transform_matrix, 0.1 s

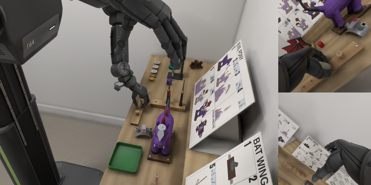R 490 -241 603, 0 0 -100, 100 0 0, 81, tips 13 -10 103, 18 89 104, 3 90 105, -11 90 102, -24 88 86. L 364 276 31, 0 0 -100, -100 -1 0, 22, tips 13 -21 105, 20 -56 105, 5 -55 105, -9 -34 56, -18 -33 50. Base. Camera 555 -587 796, -17 77 -62, 97 23 2
right matrix: 0.000 1.000 -0.002 0.490 1.000 0.000 0.000 -0.241 0.000 -0.002 -1.000 0.603; gripper: 0.081; thumb: 0.013 -0.010 0.103; index: 0.018 0.089 0.104; middle: 0.003 0.090 0.105; ring: -0.011 0.090 0.102; little: -0.024 0.088 0.086
left matrix: 0.008 -1.000 -0.003 0.364 -1.000 -0.008 -0.001 0.276 0.001 0.003 -1.000 0.031; gripper: 0.022; thumb: 0.013 -0.021 0.105; index: 0.020 -0.056 0.105; middle: 0.005 -0.055 0.105; ring: -0.009 -0.034 0.056; little: -0.018 -0.033 0.050
base: 0.000 0.000 0.000

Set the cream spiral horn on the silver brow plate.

left matrix: 0.008 -1.000 -0.003 0.364 -1.000 -0.008 -0.001 0.276 0.001 0.003 -1.000 0.032; gripper: 0.014; thumb: 0.013 -0.025 0.105; index: 0.020 -0.051 0.105; middle: 0.005 -0.050 0.105
